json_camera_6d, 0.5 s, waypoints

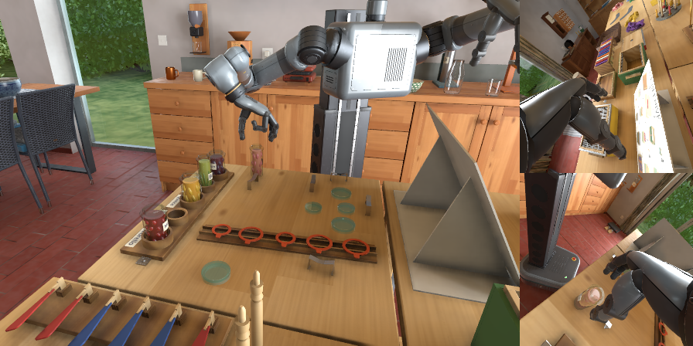R -9 -117 1031, 0 91 42, 100 0 -1, 72, tips 17 2 124, 28 90 125, 6 91 125, -13 40 67. L 475 -218 653, 0 91 41, -25 -40 88, 96, tips 17 13 122, 29 -106 123, 6 -107 125, -18 -107 121. Base. Camera 458, 0 -91 -41
{"right": {"position": [-0.009, -0.117, 1.031], "rotation": [0.015, -0.417, 0.909, 1.000, 0.004, -0.015], "gripper": 0.072, "thumb": [0.017, 0.002, 0.124], "index": [0.028, 0.090, 0.125], "middle": [0.006, 0.091, 0.125], "ring": [-0.013, 0.040, 0.067]}, "left": {"position": [0.475, -0.218, 0.653], "rotation": [-0.969, 0.104, -0.223, -0.246, -0.400, 0.883], "gripper": 0.096, "thumb": [0.017, 0.013, 0.122], "index": [0.029, -0.106, 0.123], "middle": [0.006, -0.107, 0.125], "ring": [-0.018, -0.107, 0.121]}, "base": [0.000, 0.000, 0.000]}

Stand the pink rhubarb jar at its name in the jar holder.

{"right": {"position": [-0.008, -0.108, 1.036], "rotation": [0.012, -0.418, 0.909, 1.000, 0.003, -0.012], "gripper": 0.065, "thumb": [0.017, 0.007, 0.124], "index": [0.027, 0.085, 0.125], "middle": [0.006, 0.086, 0.125], "ring": [-0.013, 0.041, 0.066]}, "left": {"position": [0.475, -0.218, 0.653], "rotation": [-0.969, 0.104, -0.223, -0.246, -0.400, 0.883], "gripper": 0.096, "thumb": [0.017, 0.013, 0.122], "index": [0.029, -0.106, 0.123], "middle": [0.006, -0.107, 0.125], "ring": [-0.018, -0.107, 0.121]}, "base": [0.000, 0.000, 0.000]}
